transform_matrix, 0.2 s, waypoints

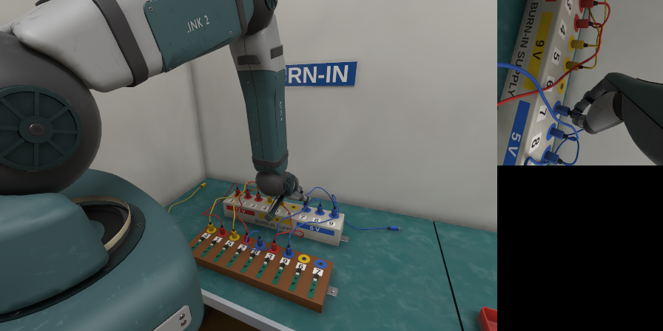R 641 112 103, 65 -40 -65, 52 85 0, 0, tips 11 43 122, 20 46 123, 7 45 63. Base. Camera 62 -236 508, 64 66 -39, 70 -71 -6
matrix: -0.551 0.523 0.650 0.641 0.339 0.852 -0.399 0.112 -0.763 0.001 -0.647 0.103; gripper: 0.000; thumb: 0.011 0.043 0.122; index: 0.020 0.046 0.123; middle: 0.007 0.045 0.063
base: 0.000 0.000 0.000

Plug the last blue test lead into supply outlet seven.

matrix: -0.557 0.519 0.649 0.639 0.338 0.855 -0.394 0.112 -0.759 0.000 -0.651 0.101; gripper: 0.009; thumb: 0.016 0.031 0.124; index: 0.015 0.066 0.126; middle: 0.007 0.043 0.074
